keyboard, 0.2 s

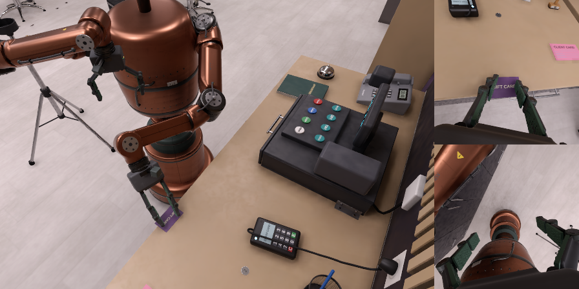R -360 632 776, 0 100 0, -98 0 -20, 138. L -180 825 403, 39 78 -50, -79 0 -61, 46. Camera 850, -2 76 65, 100 2 0

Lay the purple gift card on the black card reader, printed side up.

L> a4 w3 q1 x1
